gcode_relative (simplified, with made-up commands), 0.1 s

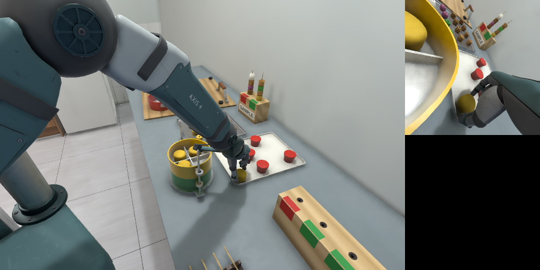R 133 622 881, 16 -2 -99, -10 99 -3, 31, tips 15 15 125, 15 78 125, 7 44 74. Base. Camera 349 176 1382, -52 62 -58, 78 62 -2

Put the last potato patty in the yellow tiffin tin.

G91 G1 X0.0 Y0.0 Z0.0 A0.0 B0.0 C0.0 S25.4
M100 (thumb) -0.1 6.3 0.0
M100 (index) 0.0 -5.2 0.0
